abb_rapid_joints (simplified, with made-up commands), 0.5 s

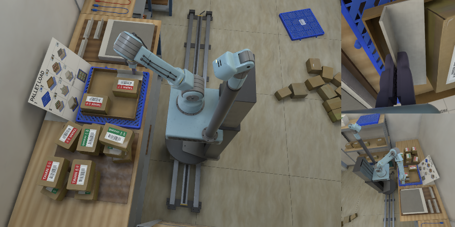R joints -2 43 -43 125 47 51 -99, 420 -173 113, 3 18 -98, 1 98 18, 2. Torso joints 592. Base. Camera 118 622 1391, 4 -39 -92, -99 -10 0
MoveAbsJ [-2.1,43.1,-42.5,125.1,47.1,51.1,-98.9], v10, fine, tool0;
g_MoveTo 1.8;
Set_torso [591.6];
Set_base [0.0,0.0,0.0];

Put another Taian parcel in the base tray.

MoveAbsJ [-12.5,41.5,-42.0,130.9,54.7,46.9,-95.1], v200, fine, tool0;
g_MoveTo 0.0;
Set_base [0.0,0.1,0.0];
